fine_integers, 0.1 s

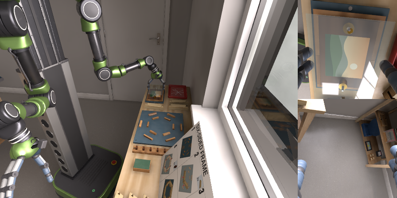R 347 -473 212, 53 -50 -68, 8 -77 63, 126, tips 0 -75 146, 12 74 147, -12 74 147. L 373 529 70, -1 0 -100, 96 28 -1, 104, tips 0 60 146, 12 -61 147, -12 -61 147. Base. Camera 806 -595 722, -34 77 -53, 91 41 0
34688,-47314,21173,23943,3422,6538,12610,0,-7487,14558,1151,7370,14671,-1152,7370,14671,37256,52926,7034,-18784,-25149,96,10437,0,6037,14599,1152,-6110,14687,-1152,-6110,14714,0,0,0

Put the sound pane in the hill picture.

34686,-47319,21175,23954,3419,6541,12610,0,-7483,14560,1152,7360,14675,-1151,7360,14675,37176,52866,6561,-18898,-25300,126,8994,0,4392,14745,1152,-4734,14838,-1151,-4730,14865,-3,17,1
